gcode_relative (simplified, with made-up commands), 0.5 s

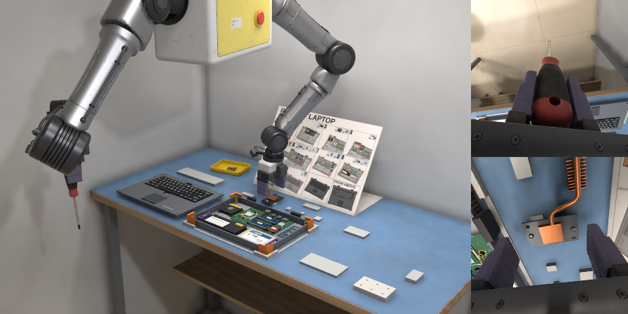R 5 -327 55, 5 -1 -100, -20 -98 0, 81. L 301 260 245, 0 0 -100, 84 -54 0, 31. Base. Camera -839 1282 829, 49 -80 -34, -86 -52 -1

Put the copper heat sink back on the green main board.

T1 G91 G1 X0.3 Y-1.1 Z-7.9 A0.1 B0.1 C0.5 S81.1
T2 G91 G1 X0.0 Y0.0 Z0.0 A0.0 B0.0 C0.0 S22.2
